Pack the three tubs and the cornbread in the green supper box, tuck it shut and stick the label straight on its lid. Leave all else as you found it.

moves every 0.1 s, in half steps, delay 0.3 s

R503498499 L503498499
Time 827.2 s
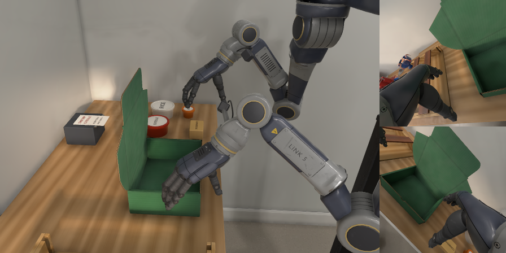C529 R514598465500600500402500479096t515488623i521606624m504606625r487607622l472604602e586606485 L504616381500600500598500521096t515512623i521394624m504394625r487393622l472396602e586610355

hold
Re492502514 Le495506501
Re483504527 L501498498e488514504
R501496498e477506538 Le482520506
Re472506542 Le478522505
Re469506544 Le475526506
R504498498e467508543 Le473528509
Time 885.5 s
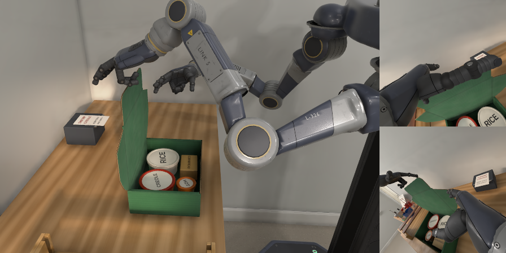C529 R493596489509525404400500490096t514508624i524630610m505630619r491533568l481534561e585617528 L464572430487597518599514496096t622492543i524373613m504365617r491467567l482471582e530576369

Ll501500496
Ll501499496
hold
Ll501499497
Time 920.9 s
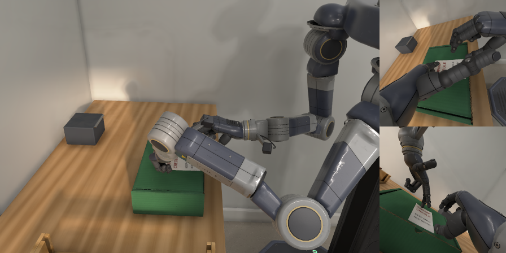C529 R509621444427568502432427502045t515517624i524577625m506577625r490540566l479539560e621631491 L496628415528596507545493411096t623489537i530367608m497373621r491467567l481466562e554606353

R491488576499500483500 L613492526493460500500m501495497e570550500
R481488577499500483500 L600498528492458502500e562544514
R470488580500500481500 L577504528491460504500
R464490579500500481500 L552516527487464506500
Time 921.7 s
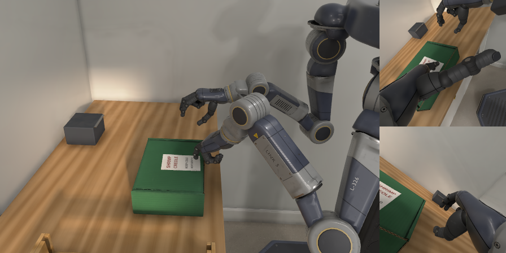C529 R504616477446584502416446503050t515514624i524579625m506579625r490540566l479539560e614632488 L526625423523597509579487440096t623489537i530367608m504365616r491467567l481466562e573621356

R488496521500500496500 L503516518489478510500m499501502
R493498508 L489514514493482508500m499503504
L475512510495486504500m499505504
R500500500 L460512508497490501500m498505504
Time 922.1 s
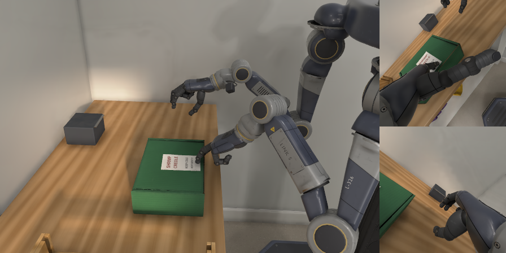C529 R495615491457590501410457503050t515514624i524579625m506579625r490540566l479539560e599631492 L530631428511599502592491462096t623489537i530367608m505364615r491467567l481466562e577624361

L447512506498492499500m498504503e462484500
L449514504498494499500m497503501e464484497
L452514501498496499500m497501499
L456514499m497498497
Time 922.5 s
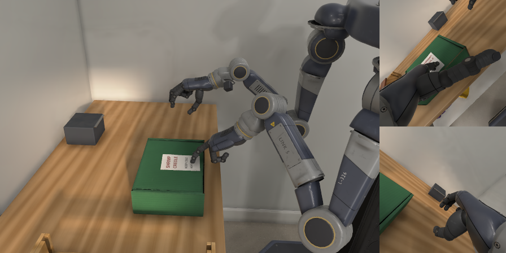C529 R495615492458591501409458503050t515514624i524579625m506579625r490540566l479539560e597631492 L525632431503600501596497473096t623489537i530367608m505366618r491467567l481466562e573623364

L457512497498500496500m498495496
L462510498m499494497
L466508498499500497500m500497499
L471506498m501501502
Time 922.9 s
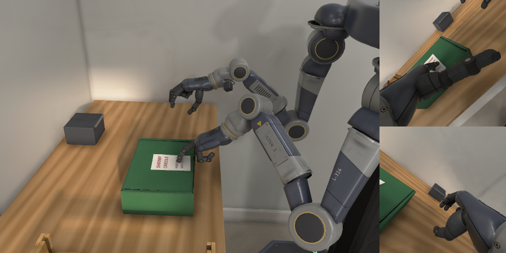C529 R495615492458591502409458503050t515514624i524579625m506579625r490540566l479539560e597631492 L516633432499600500597501476096t623489537i530367608m503368617r491467567l481466562e568621363

L478504498m502504504
L488504497m502505505
Lm501506505
Lm500507505
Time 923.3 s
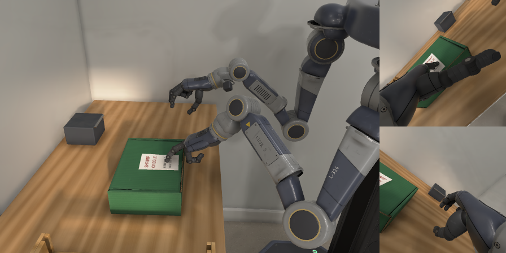C529 R494615492458591502409458503050t515514624i524579625m506579625r490540566l479539560e597631492 L508634433499600500597501476096t623489537i530367608m504363615r491467567l481466562e565619364

Lm499507504
L499508497499500495500m498504502
Lm497501499
R503500499 Lm496500498
R504500498
hold
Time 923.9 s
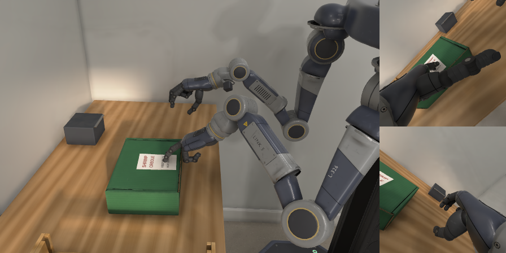C529 R494615492458591501409458503050t515514624i524579625m506579625r490540566l479539560e597631492 L506633433497600500597503476096t623489537i530367608m505366618r491467567l481466562e564619364

Lm498502502
Lm498505505
Lm499505505
R487500490500494496500
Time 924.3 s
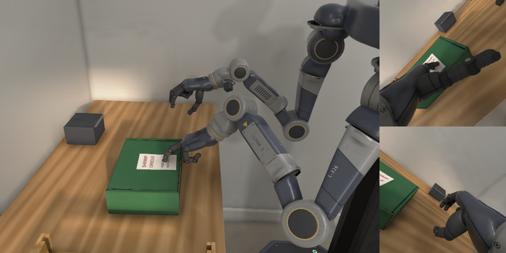C529 R495615492458591501409458503050t515514624i524579625m506579625r490540566l479539560e598631492 L506634433498600500597502476096t623489537i530367608m503364615r491467567l481466562e564619364

R465502476505482489500 Lm500505504
R446506462508472484500 Lm500506504
R431508451509464477500 Lm500506504
R425506447510460476500 Lm500506503
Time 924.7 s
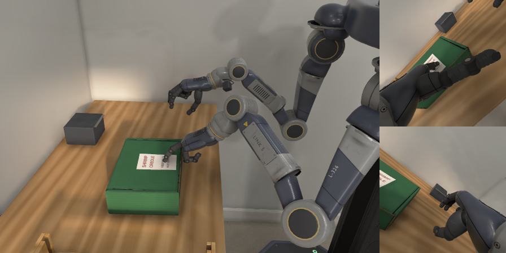C529 R493615490460592500408460499050t515514624i524579625m506579625r490540566l479539560e596631492 L506633433498600500597502476096t623489537i530367608m504364617r491467567l481466562e564619364

R423506446510458476500e393442526 Lm500505502
R428508445507460476500 Lm499503501
R436508447508464479500 Lm498503501
R450512448505468484500
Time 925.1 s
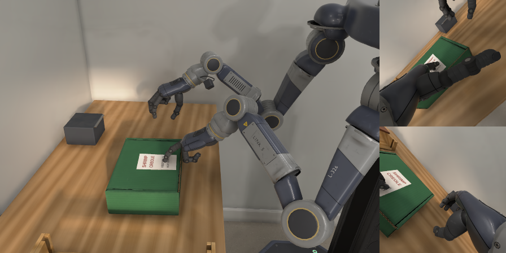C529 R480617481474597499407475475050t515514624i524579625m506579625r490540566l479539560e575624497 L506633433497600500597503476096t623489537i530367608m505366617r491467567l481466562e564619363

R466516449502472489500 Lm497503502
R477520446501474491500 Lm497503503
R481522446501474491500 Lm497503504
R483522455501478491500 Lm498504504
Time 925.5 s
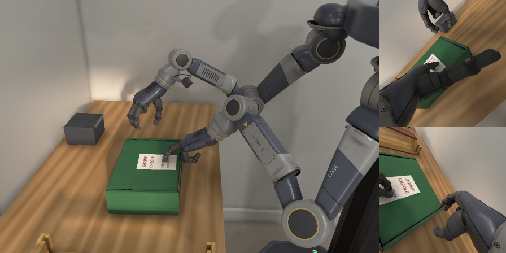C529 R465620468492600500416493446050t515514624i524579625m506579625r490540566l479539560e556611499 L506633433498600500597502476096t623489537i530367608m504365616r491467567l481466562e564619363

R486522468500484496500 Lm499505504
R493522481499492497500
R498522492 Lm500504502
R501518498 L499508497m500501500
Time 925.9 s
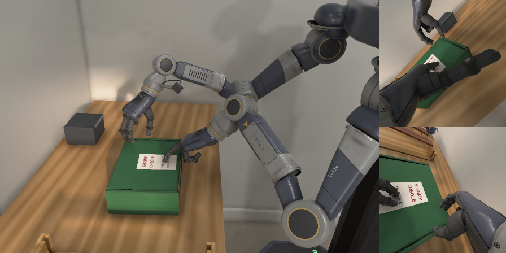C529 R461625457499600500427500432050t515514624i524579625m506579625r490540566l479539560e548603495 L506633433498600500597502476096t623489537i530367608m503364617r491467567l481466562e564619364

R503520499 Lm500499498
R502516501500498500500 Lm500499498
Rm501501501 Lm499501499
Lm499503501
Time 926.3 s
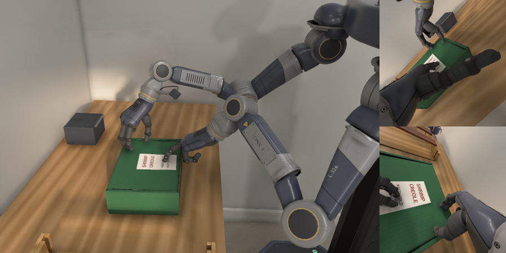C529 R461629455500600500429500430050t515514624i524579625m506579625r490540566l479539560e548603493 L506633433498600500597502476096t623489537i530367608m504365617r491467567l481466562e564619363

Rm501502501 Lm499505504
hold
Ri500502501m500503502 L492504498m499504505
L483504497m499505505
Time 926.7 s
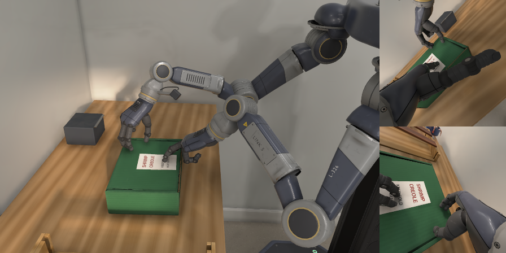C529 R460629455499600499429498429049t515514624i524578625m506578624r490540566l479539560e548603494 L506634433498600500597502476096t623489537i530367608m504363614r491467567l481466562e564619364

Rm500503502 L473506495m499504504
Ri500502500m501503501 L464510494m499500501
Rm501503501 L460512497m498497498
L461510495m497496496
R504516500m501504501 L458510496m497496495e472480499
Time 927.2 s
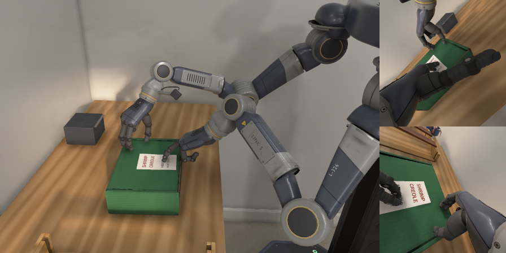C529 R461629455498600499429498430050t515514624i524579626m506579625r490540566l479539560e548603494 L504633433497600500597503476096t623489537i530367608m505368619r491467567l481466562e563618364

Ri500503500 L454508495m497496495e471478498
Rm500505502 L455506494m498499498
L463502496m500504503
L474502496m502504505
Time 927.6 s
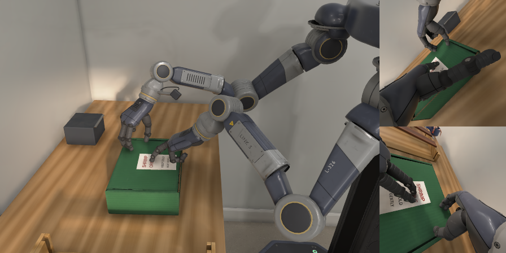C529 R460629455498600499429498429049t515514624i524579625m506578625r490540566l479539560e548603494 L495633432498600500597502476096t623489537i530367608m503363615r491467567l481466562e558615364

Lm504504505
Rm501506502 L495506497m504504505
Lm503505505
Lm502507505
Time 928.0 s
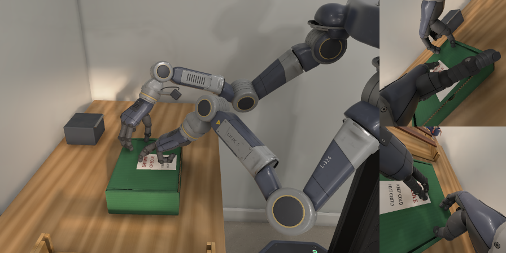C529 R460629455498600499429498429049t515514624i524579625m506578625r490540566l479539560e548603494 L488633432498600500597502476096t623489537i530367608m503362613r491467567l481466562e555612364

R509516501 L504510498m501508505
R520516498 L515510498m499506503
R532516498 L527508498m498504502
R542516497 L536508498m497504502
